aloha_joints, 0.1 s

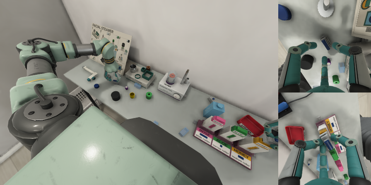R joints 92 57 -93 102 -126 117 60, 462 -341 164, -11 -6 -99, -59 80 2, 16, tips 0 -13 142, 25 11 147, -7 -2 139. L joints 71 78 -85 101 -124 92 20, 404 488 66, 1 0 -100, 92 40 0, 48, tips 0 32 147, 28 -16 146, -27 -16 147. Torso joints 425. Base. Camera 85 43 601, 48 34 -81, 58 -82 0
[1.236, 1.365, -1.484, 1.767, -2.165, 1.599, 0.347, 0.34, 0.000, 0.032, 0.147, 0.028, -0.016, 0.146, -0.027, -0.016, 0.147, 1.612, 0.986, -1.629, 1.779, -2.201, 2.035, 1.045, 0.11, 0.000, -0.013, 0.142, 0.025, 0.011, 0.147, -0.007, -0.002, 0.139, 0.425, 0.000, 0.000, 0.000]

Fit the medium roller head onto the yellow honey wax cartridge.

[1.236, 1.366, -1.484, 1.768, -2.165, 1.599, 0.348, 0.34, 0.000, 0.032, 0.147, 0.028, -0.016, 0.146, -0.027, -0.016, 0.146, 1.636, 0.946, -1.674, 1.746, -2.211, 2.074, 0.979, 0.01, 0.000, -0.002, 0.136, -0.004, -0.007, 0.130, 0.003, 0.000, 0.134, 0.425, 0.000, 0.000, 0.000]
